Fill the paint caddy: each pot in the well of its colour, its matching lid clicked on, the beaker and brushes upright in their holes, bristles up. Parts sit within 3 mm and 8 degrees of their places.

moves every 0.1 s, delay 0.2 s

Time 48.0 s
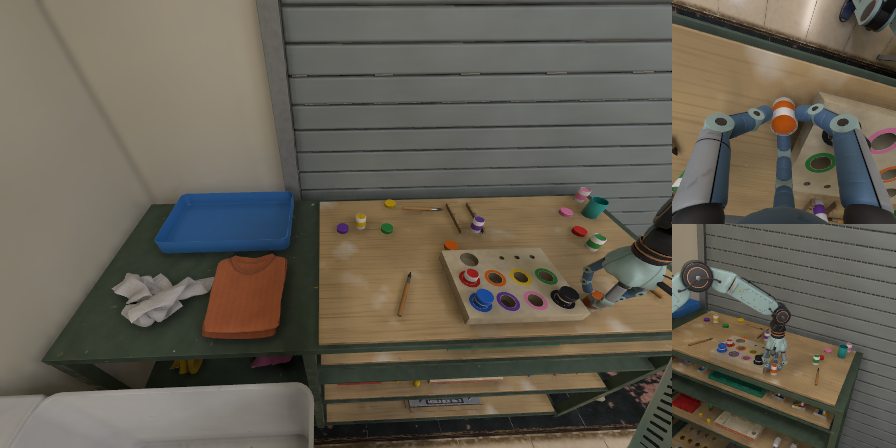C543 R651643335500600500403500523029t500477646i520511647m481511647e592544282

R497468501
R491459503
R477462507500502500500
R463474510500504500500
R454487513500504500500
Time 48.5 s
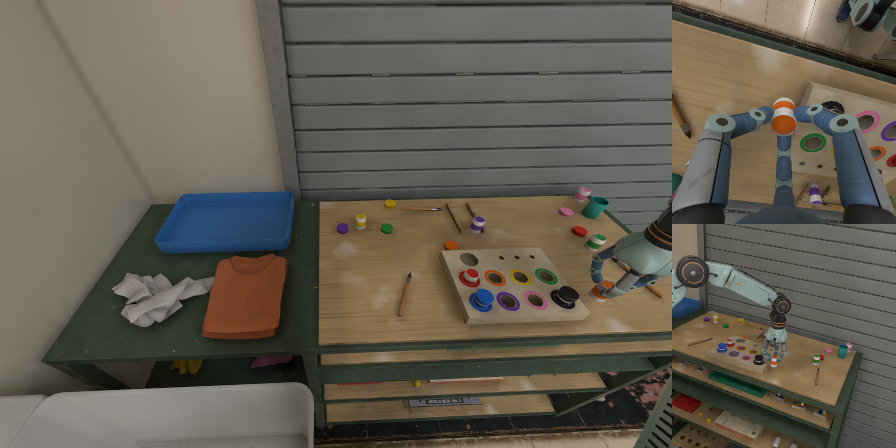C543 R649630335500600500403500523027t500478646i519510646m482511646e589539279

R449496515500504500500
R448500515500505501500
R448500515500505501500
R448500515500504501500
R449502515500504501500
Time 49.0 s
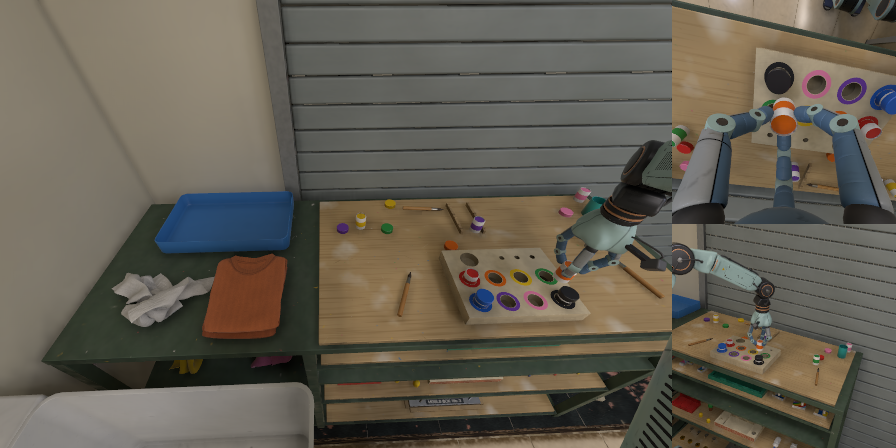C543 R627623342501600500404501530027t500478646i519510646m482511646e575531277

R455511513500504500500
R465520510500503500500
R479522505500502501500
R492518502
R499510501
